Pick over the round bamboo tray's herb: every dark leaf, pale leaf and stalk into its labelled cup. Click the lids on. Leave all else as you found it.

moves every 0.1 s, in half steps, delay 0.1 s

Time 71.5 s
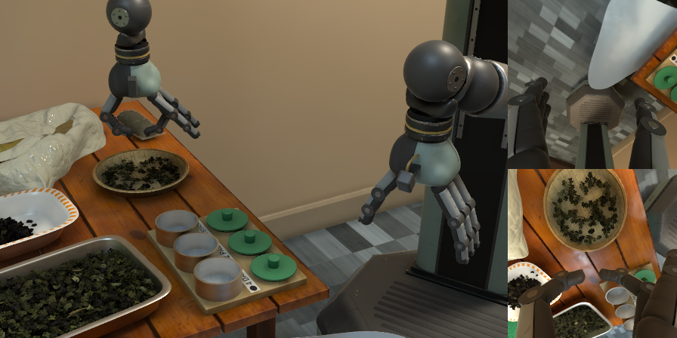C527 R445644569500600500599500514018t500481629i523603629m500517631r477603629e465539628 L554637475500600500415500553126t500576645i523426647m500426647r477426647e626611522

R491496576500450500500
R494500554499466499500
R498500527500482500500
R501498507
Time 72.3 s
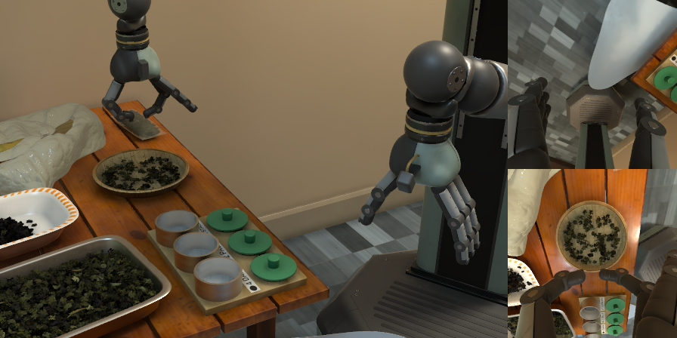C527 R443644584500600500590500545018t500482629i523603629m500517631r477603629e469531640 L554637475500600500415500553126t500576645i523426647m500426647r477426647e626611522

R490548470503560492500t500501500i500500499m500499500r500500499
R490552467503568492500t500502499i500499500m500497499r500499500
R491556465502574490500t500505497i500496504m500493496r500496504
R490554467499572490500t500500499i500501500m500499500r500501500
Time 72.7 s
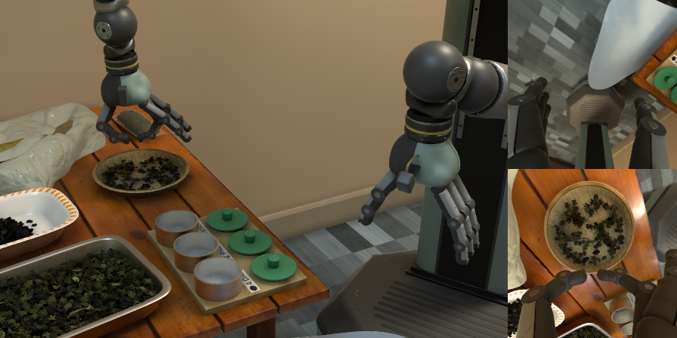C527 R440655577508600500600492500013t500483629i523601630m500514630r477601630e466539631 L554638475500600500415500553126t500576645i523426647m500426647r477426647e626611522

R490546473499562493500t500500501m500502502
R493534479499546496500i500502498m500504503r500502498
R497518489497526497500
Rm500501500
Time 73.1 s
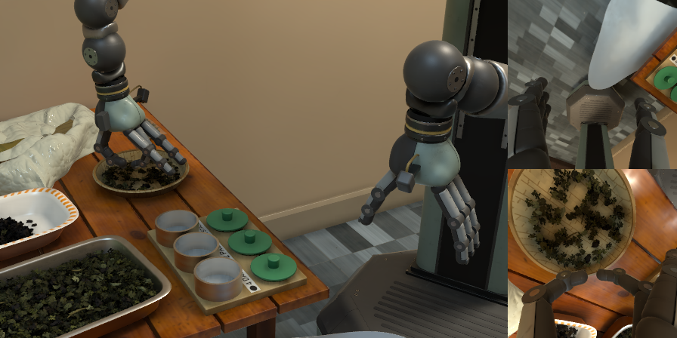C527 R439665571513599495591486460012t500484629i523602630m500514631r477602630e465548623 L554638475500600500415500553126t500576645i523426647m500426647r477426647e626611522

R503496500500500500500
R503496500
hold
R503502503
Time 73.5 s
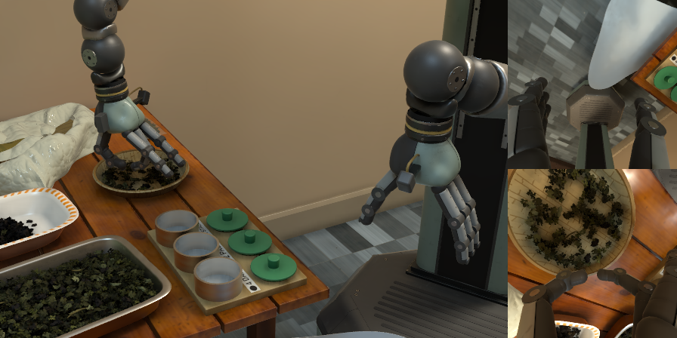C527 R439665571513599494590486459012t500484629i523603629m500514631r477603629e465548623 L554638475500600500415500553126t500576645i523426647m500426647r477426647e626611522

R508518506501500504500
R514536509503500509500e501506496
R513542507503500509500
R507538504
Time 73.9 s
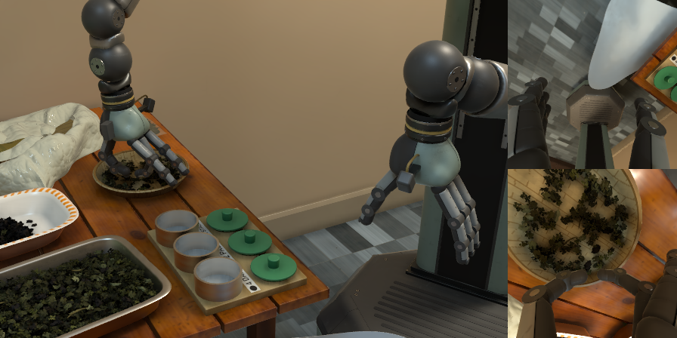C527 R440670572510599496590490459012t500484629i523603629m500514631r477603629e465549623 L554638475500600500415500553126t500576645i523426647m500426647r477426647e626611522

R503526503
R499514499
R496508496
R496506496
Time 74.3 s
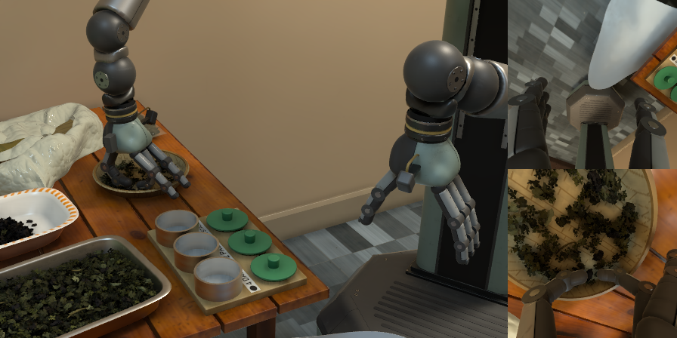C527 R440676572509600496591491459012t500484629i523603629m500514631r477603629e465552620 L554637475500600500415500553126t500576645i523426647m500426647r477426647e626611522

R497504494
R497504494
R499506496
R499506496
